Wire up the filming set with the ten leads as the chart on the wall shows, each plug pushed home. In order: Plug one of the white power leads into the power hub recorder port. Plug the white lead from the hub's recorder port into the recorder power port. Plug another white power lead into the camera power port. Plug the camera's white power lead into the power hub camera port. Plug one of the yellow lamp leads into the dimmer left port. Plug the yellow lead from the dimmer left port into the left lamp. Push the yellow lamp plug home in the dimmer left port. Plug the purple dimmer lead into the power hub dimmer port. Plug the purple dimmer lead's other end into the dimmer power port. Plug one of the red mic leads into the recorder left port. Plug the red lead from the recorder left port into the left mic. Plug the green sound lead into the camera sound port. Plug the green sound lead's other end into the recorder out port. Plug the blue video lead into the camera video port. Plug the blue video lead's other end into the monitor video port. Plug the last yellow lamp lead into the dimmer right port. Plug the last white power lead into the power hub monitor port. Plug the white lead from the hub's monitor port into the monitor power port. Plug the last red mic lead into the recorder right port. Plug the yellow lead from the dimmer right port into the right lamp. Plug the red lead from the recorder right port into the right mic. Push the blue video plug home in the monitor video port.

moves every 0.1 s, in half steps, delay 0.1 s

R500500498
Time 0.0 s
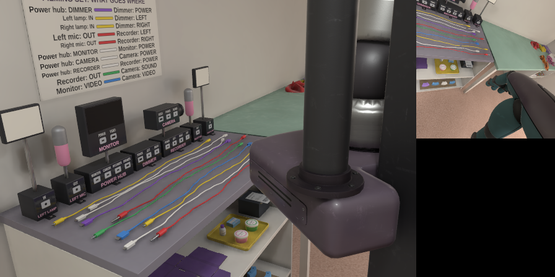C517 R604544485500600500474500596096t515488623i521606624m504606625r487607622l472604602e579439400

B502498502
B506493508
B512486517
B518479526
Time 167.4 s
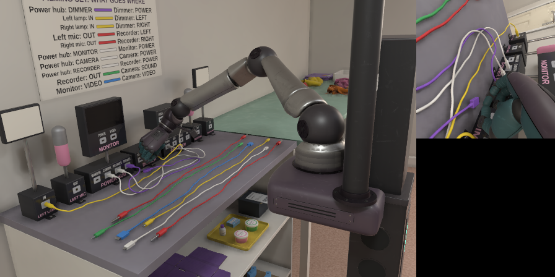C517 R441623571461587531446506416000t518537606i519555607m506544574r490541565l478539559e547532551

R560440462t500489502
R562438460t500494500
R556444463
R547454470
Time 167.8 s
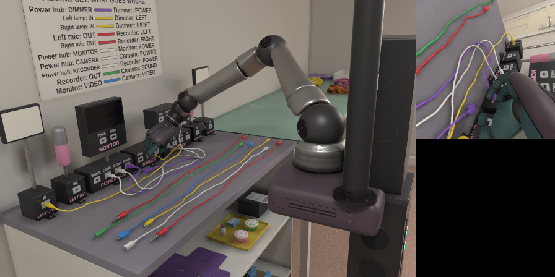C517 R449614565461586532446506416017t517525607i517570607m506544574r490540566l478539560e556522547

R532468479
hold
hold
hold
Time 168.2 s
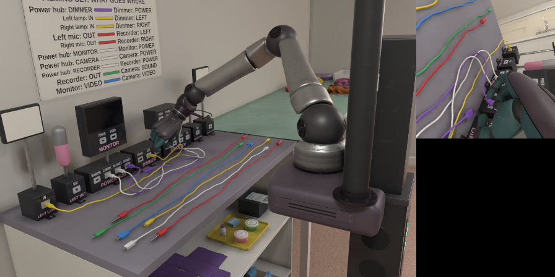C517 R454609562461587532446506416017t517524606i517570607m506544574r490540566l478539560e559518545

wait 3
R502498500
hold
hold
R493506505494510499500
R483512510490518501500t500504499i500496499m500500499r500500499l501500499
R479516512482530500500t500503500i500497500m499500500r500499500l501500500
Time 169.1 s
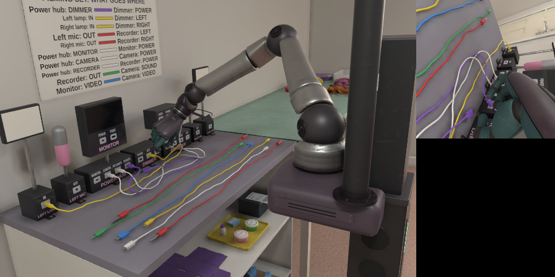C517 R454609562462587531444505417017t517524606i517570607m506544574r490540566l478539560e559519546

R481514510478538502500t500505499i501496499m500500499r500500499l500500499
R487510509476544502500t500501501i500499501m500500501r500500501l500500501
R489506507476548502500t500503500i501496499m500500499r500500499l500500499
R491506505474548502500t500498501i500500501m500500501r500500501l500500501
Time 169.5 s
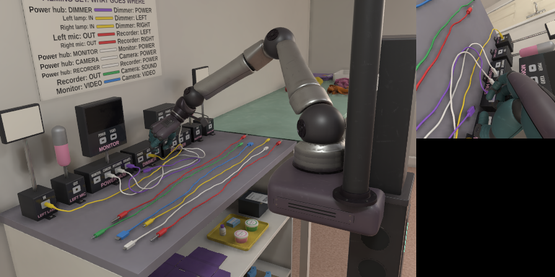C517 R451612564467590528429496430011t517528606i518566607m506543574r490540566l479539559e557520546

R493504505474548502500t500499500i500501500
R496504504474548502500i499502501
R496504504476548502500
R496504504476548502500
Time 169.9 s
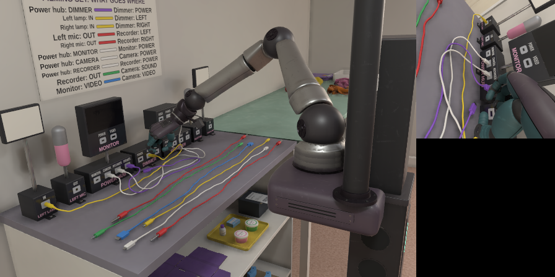C517 R450613565473594523413487452012t517528606i517566608m506543574r490540566l478539560e557519546

R496506504476548502500
R494506503476548502500
R494504503478548502500
R496504504478548502500
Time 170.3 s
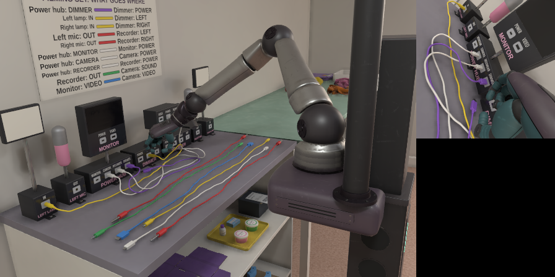C517 R449614566477596516404481478012t517528606i517566608m506543574r490540566l478539560e555517544

R496504504478550502500
R496504504478550504500
R496506504478550504500
R496504504478548504500
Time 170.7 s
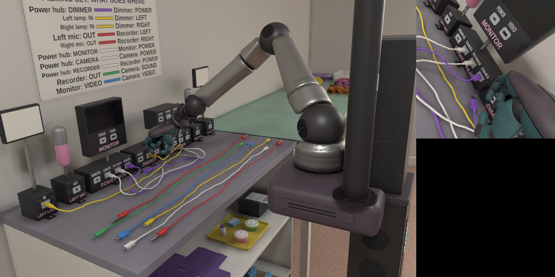C517 R448615566480597510402479506012t517528606i517566608m506543574r490540566l478539560e552515542

R496504504478548504500
R496506504478548504500
R496506502478550504500
R498506504480550504500
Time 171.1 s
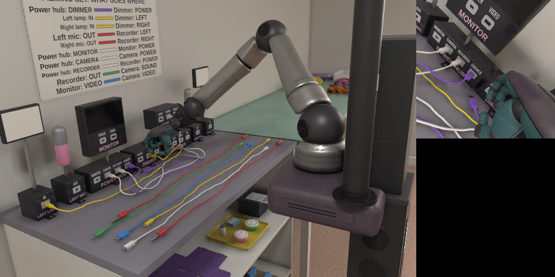C517 R447616566479598503408479534012t517528606i517566608m506543574r490540566l478539560e549514539

R496504502479550506500
R498504504479550506500e475494486
R496506502477548506500
R498506504477548506500
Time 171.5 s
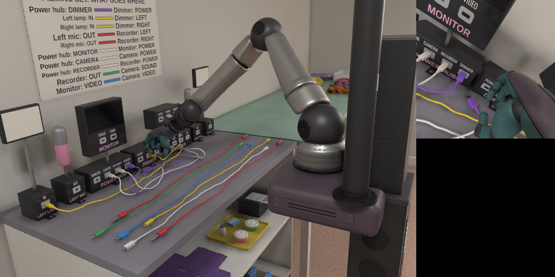C517 R446617567476597498421482559012t517528606i517566608m506543574r490540566l478539560e545512537

R496508502479548506500
R496508504479550506500
R496508502479550508500e475504490
R494508503477550508500e476508494
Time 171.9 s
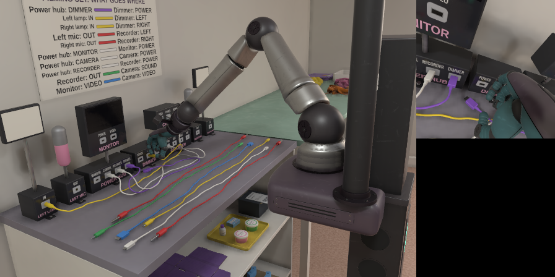C517 R445618567471596493440488579012t517528606i517566608m506543574r490540566l478539560e540512534

R494512503477548508500
R487520507479546508500
R483530508481542506500
R479542512487530505500
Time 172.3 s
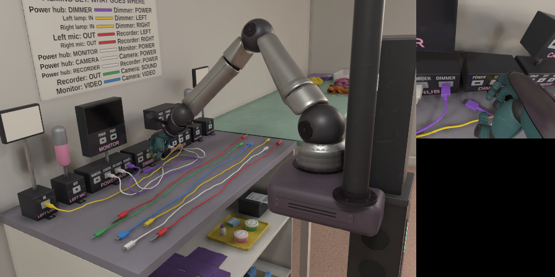C517 R443620568465593490463496593012t517528606i517566608m506543574r490540566l478539560e537514535

R479550512
R485540509
hold
R498508502
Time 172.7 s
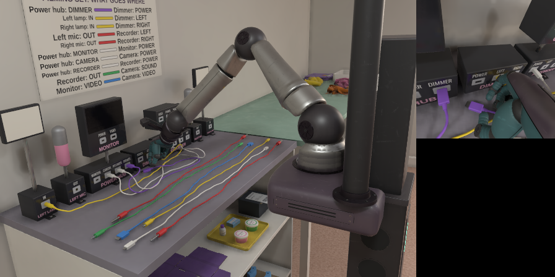C517 R440627570462592489472500596012t517528606i517566608m506543574r490540566l478539560e533520537

hold
hold
hold
R500510498498500498500
R498518498498502496500
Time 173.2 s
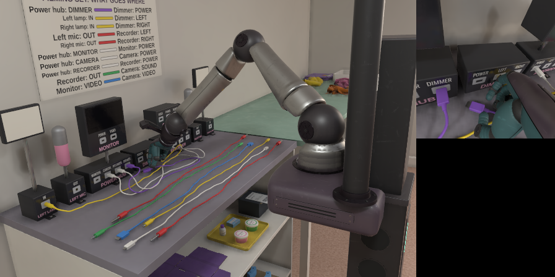C517 R440628570462592490473500596012t517528606i517566608m506543574r490540566l478539560e532520537

R498526498
R498528498t500504501i500495500
R500524498
R502518500t500504500i501495500
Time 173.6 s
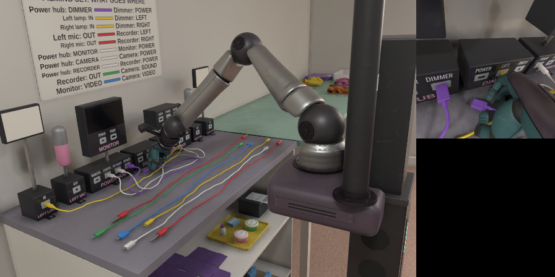C517 R439632570464593489473501596008t517531607i518563608m506543574r490540566l478539560e530523538

Ri501495500
Rt500502500i501495500
Rt500500499i500497498r500500499l501500499
Rt501508496i501491495m500500497r500500497l501500498
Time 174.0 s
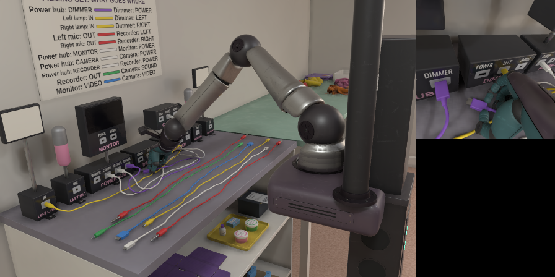C517 R440633570464593490473501596005t517531607i518560609m506543574r490540566l479539560e530524538

R502500498500500500500t502513493i503487492l501500497
Rt502515493i503486492m500500497r500500497
Rt501512494i501487493m500500497r500500497l500500497
Rt501510495i498490494m500500497r500500497
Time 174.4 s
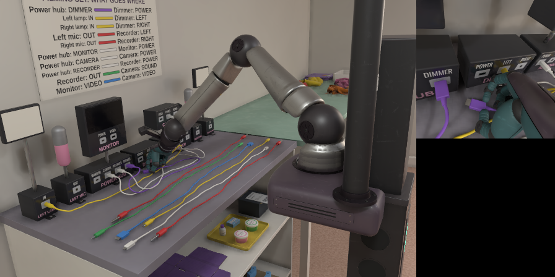C517 R440633570464593490473500596004t517532607i520559608m506544571r490540562l479539556e530524538

R502496498502500500500t501511495i500489494m500500497r500500497l500500498
R506486497506502497500t501512494i501487493m500500497r500500497l501501498
R509476495513506495500t502513493m500500497l501501498
R509472495523512494500t501509495i502490495m500500497r500501497l500501498
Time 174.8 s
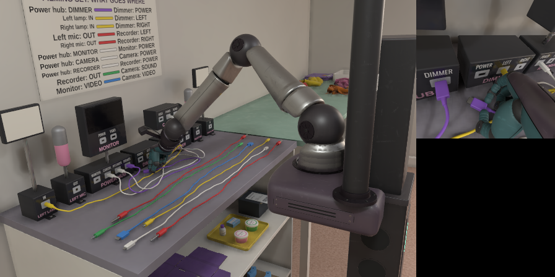C517 R440632570465593492474498597004t518532607i518559609m506544567r490540559l479540554e529523537

R509474495528520497500t501507496i502492496m500500497l500500498
R506480497528528503500t500507496l500501498
R505486494521536510500t500508496i501491496m500501498r500501499l500501499
R504490496511542515500t500510495i501490494
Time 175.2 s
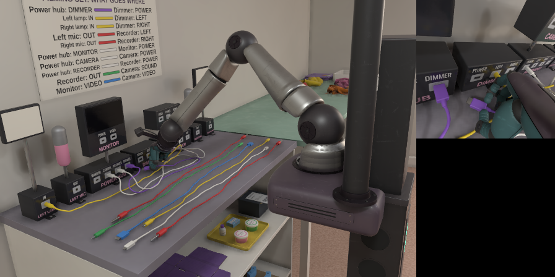C517 R441629570465593509487485598005t518532607i518559609m506544563r490541557l479541551e525521533

R504492496504544520500i502489494m500501499r499502499e478516496
R504494496498546522500t501508496i502491495
R504494498494546524500t501507497i502492496
R504494498492546523500r500501500
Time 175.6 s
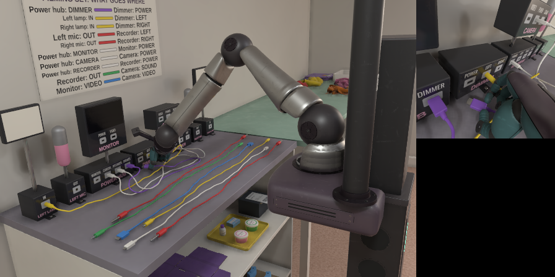C517 R441628570459589519512484598005t518532607i519559609m506545563r490542556l478542551e522523532

R504494496490546523500t501507496
R504494496488544523500
R504494496488544523500
R504492498486544523500
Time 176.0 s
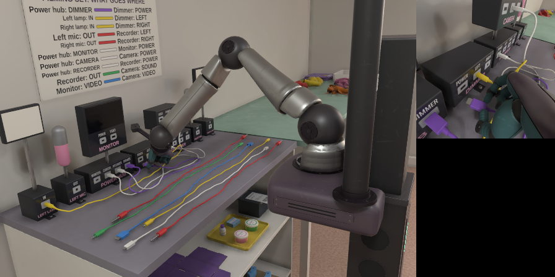C517 R441627570453585525537493593005t518532607i519559609m506545563r490543556l478542551e520525532

R502490500488542519500
R495488510491530513500
R489486515
hold
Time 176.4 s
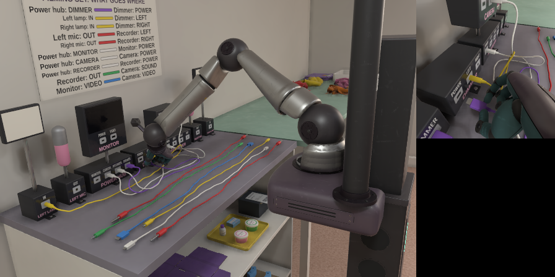C517 R441625571451582529554502584005t518532607i519559609m506545563r490543556l478542551e519526532

hold
hold
hold
R498496502497500492500
R495494506496498482500
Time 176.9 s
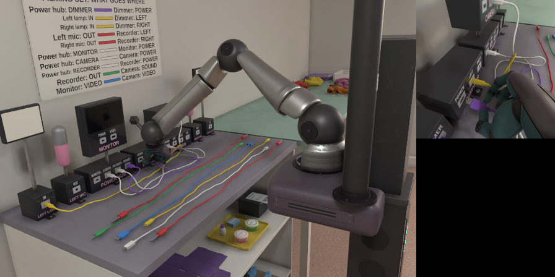C517 R440625572451582529554502584005t518532607i519559609m506545563r490543556l478542551e519527532

R493492507492498475500
R493492507493496473500
R493494507494498479500
R493496505
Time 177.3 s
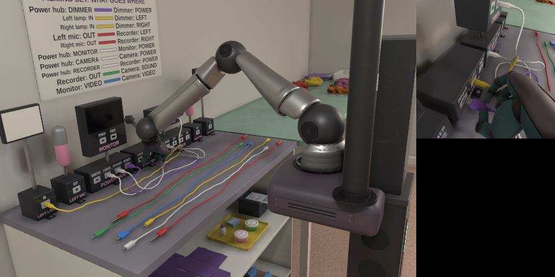C517 R439624573461588526553499585005t518532607i519559609m506545563r490543556l478542551e518528532

R491498505
R493498505
R493498505
R498498504
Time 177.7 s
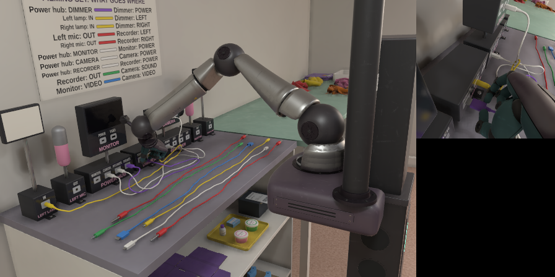C517 R438624573465590525553498585005t518532607i519559609m506545563r490543556l478542551e517530532

Ri501491495
Rt502509496i501490494
Rt502510495i501488493
Rt502512494i502487493
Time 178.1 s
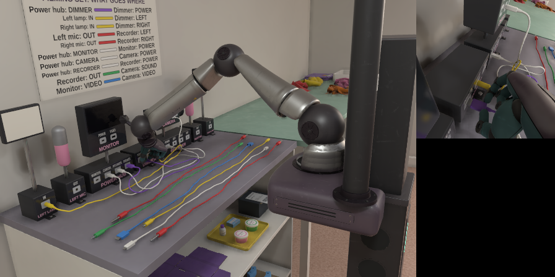C517 R438624574465590525553498585005t518532607i518559609m506545563r490543556l478542551e516530532

Rt503513493i503487492
Rt502515492i503485491
R498498502t502515492
R496498502
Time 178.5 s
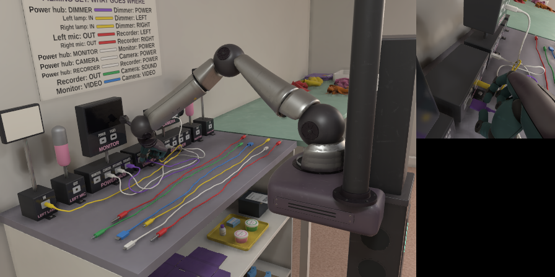C517 R438624574465590525553498585005t518532607i521559609m506545563r490543556l478542551e516530532

R492498503
R491498505
R491498505
hold
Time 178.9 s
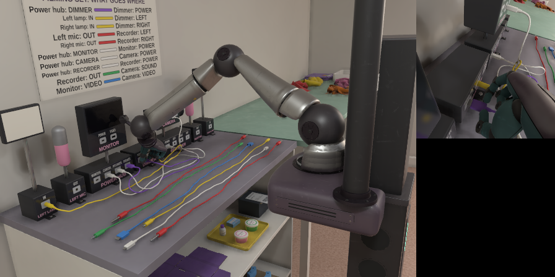C517 R437624574465590525553498585005t517532607i520559609m506545563r490543556l478542551e516531532

hold
hold
hold
hold
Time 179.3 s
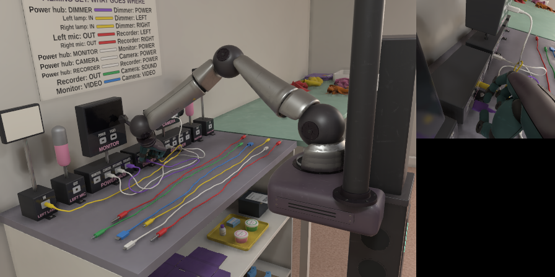C517 R437624575465590525553498585005t517532607i520559609m506545563r490543556l478542551e516531532

R496498500t505518490i502483489
R494498499t506526483i504476482m500500501
R492498501t506527481i505475480
R492498503t505528480
R487498505m500500499
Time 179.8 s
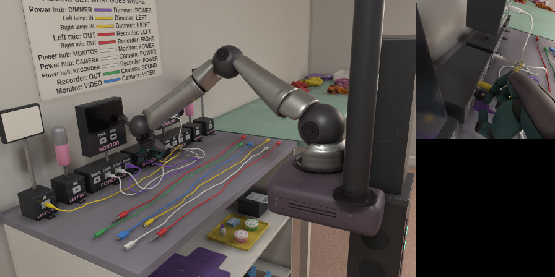C517 R436624574465590525553498585005t519532608i518559609m506545563r490543556l478542551e515531532

R487496507
R485496509
R485496511
R487498509
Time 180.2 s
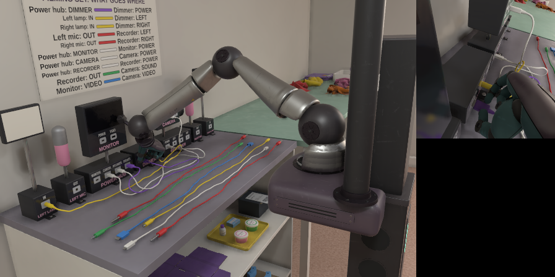C517 R435624575465590525553498585005t519532608i518559609m506545562r490543556l478542551e515532532

hold
hold
hold
hold
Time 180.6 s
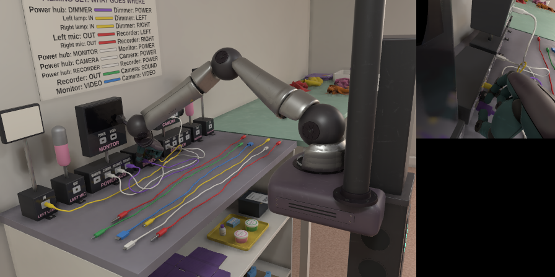C517 R434624575465590525553498585005t519532608i518559609m506545562r490543556l478542551e514533532

hold
hold
hold
R500498502t502520489i504482489
R502498500t500505498i501495498
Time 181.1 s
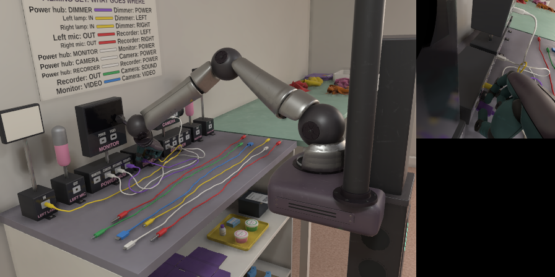C517 R434624575465590525553498585004t520532608i518559609m506545562r490543556l478542551e514532532

R504498498t500498500i500501500
R506500497t500496500i499504500
R513504493t500494500i499508500m500500501r500500501l500500501
R519506490t499497499i499506499m500499506r500497503
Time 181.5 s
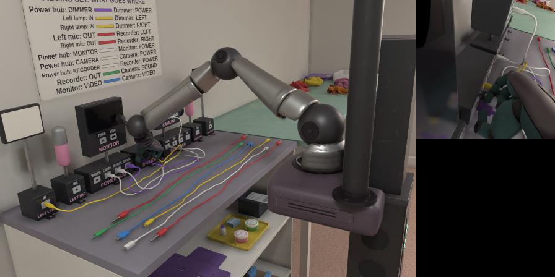C517 R434624575464590525553498585010t520529608i518563609m506545562r490543556l478542551e515532532

R525508486r500498506l501498505
R526510484t498501499m500500506r500499504l500499503
R521508488m500500506r500500503l501497504
Rm500500505r500500502l501498503
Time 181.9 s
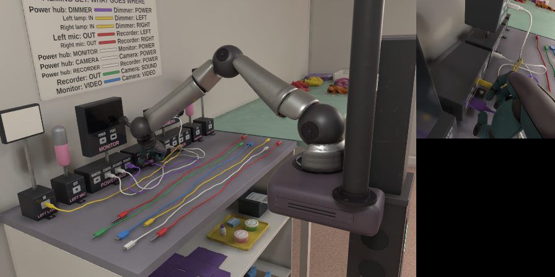C517 R438625573464590525553498585012t518528607i517566608m506544570r490541561l478540556e516530532

Rr500500502
Ri500499500m500500502r500500502
Rr500500502l500500501
R502498498r500500502
Rr500500502l500501501
R500500496
R500502496t500505500i501495500
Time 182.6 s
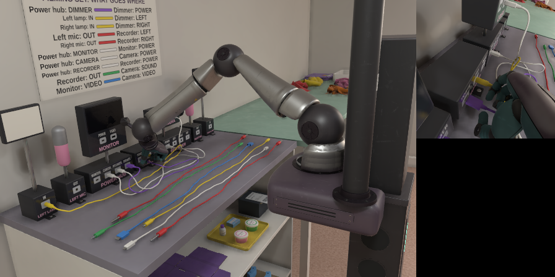C517 R439626573464590525553498585011t518528606i517565608m506544574r490540566l479539559e516530532

R500502496
Ri501495500
R500500498t500502500i500495500
Ri500495500
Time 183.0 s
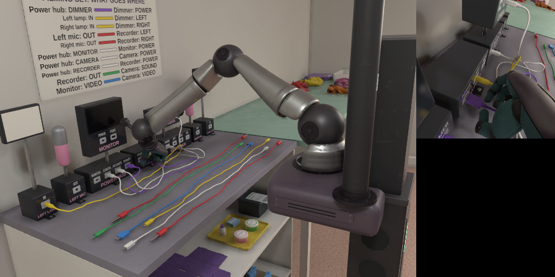C517 R438626572464590525553498585004t518533606i518560608m506544574r490540566l479539559e516530532

Rt500502500i500495500
Rt500503500i501495500
Rt500503500i500499500
Rt500503500
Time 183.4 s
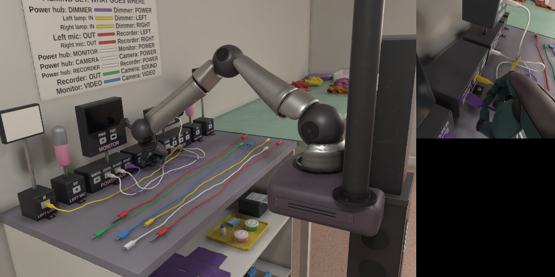C517 R438626572465590525553498585000t518535607i519555609m506544574r490540566l479539559e516530532

Rt500501498i500497498
Rt501507495i502490494m500500498r500500498l500500498
Rt502513492i504485491m500500497r500500497
Rt501509495i502490494m500500497l501500497
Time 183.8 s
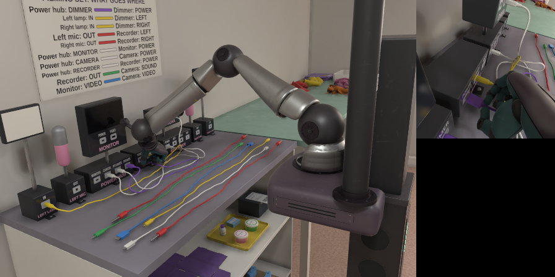C517 R438626572464590525553498585000t518537605i519553607m507544573r490541565l479539558e516530532

Rt500506497i501493496m500500497r500500497
R500498500m500500497r500500497l501501498
Ri501493497m500500497r500500497l500500498
R500496502m500500497r500500497l500500498
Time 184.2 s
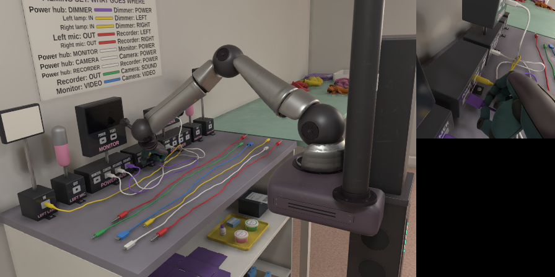C517 R438626572464590525553498585000t518537606i519553607m507544569r490540561l479540555e516530532

R498494504t501507497i502492496m500500497l500500498
R495492508t501509495i502490494m500500497r500501497l500501498
R491492509t501511494i502488493m500500497l500501498
R485492511t501513493i501487492
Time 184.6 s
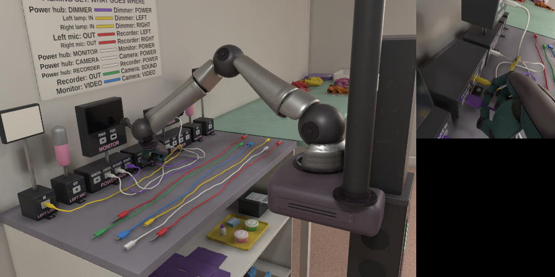C517 R438626573465590525553498584000t518537605i520553608m507544565r490541558l479540552e516531532

R483494510t501514492i502485490m500501498r499501498l500501499
R483494510t502515491i503484489
Rr500501499l500501499
Rt503515491r500501499
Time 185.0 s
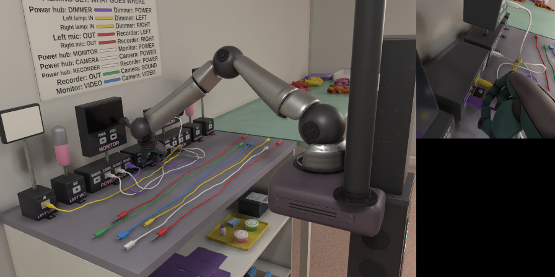C517 R438626573465590525554498584000t517538605i519553607m507545563r490542556l478541551e515531532

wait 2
R494496503
R502498498i503485490
R504498498t502509495i502491494m500500502r500499502l500499501
Rt501499499i500503498m500498507r500499504l501498505
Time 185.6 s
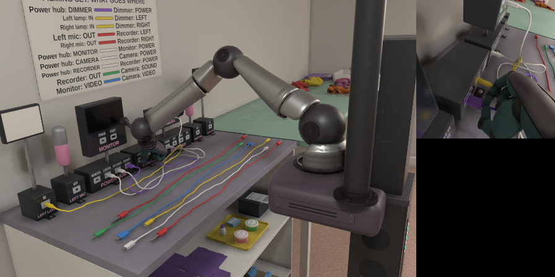C517 R438626573464590525553498585000t517538605i519553607m507545563r490543556l478542551e516531532

Rt500491501i498512500m500499506r500498508l501498508
Rt500489503i498513501m499500508r500499505
Rt500491502i498511501
Rt500497500i499503500m500499503r500500502l500500502
